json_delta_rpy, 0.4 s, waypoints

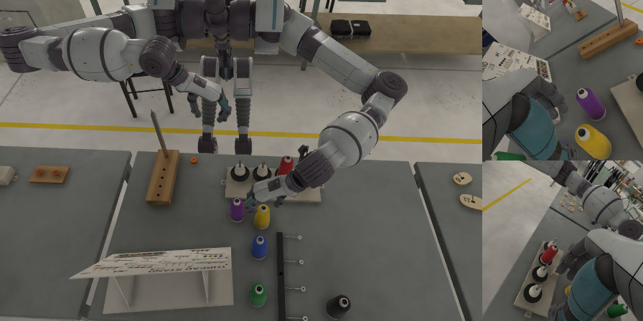R 484 1 1125, -1 0 -100, 10 100 0, 54, tips 21 21 154, 34 95 155, 9 95 154. L 706 197 934, 1 0 -100, -17 99 0, 56, tips 21 -20 153, 34 -96 155, 9 -97 154. Base. Camera 1183 134 1850, -58 -2 -81, -5 100 0

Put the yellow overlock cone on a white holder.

{"right": {"position": {"x": 0.2, "y": 0.3, "z": -0.1}, "thumb": {"thumb_x": -0.1, "thumb_y": 0.1, "thumb_z": 0.0}, "middle": {"middle_x": 0.0, "middle_y": 0.1, "middle_z": 0.0}}, "left": {"position": {"x": -16.8, "y": -2.4, "z": -46.3}, "thumb": {"thumb_x": 0.1, "thumb_y": 0.3, "thumb_z": 0.0}, "index": {"index_x": 0.0, "index_y": 0.2, "index_z": 0.0}, "middle": {"middle_x": 0.0, "middle_y": -0.1, "middle_z": 0.0}}, "base": {"forward": 0.1, "left": 0.1, "turn_left": 0.0}}
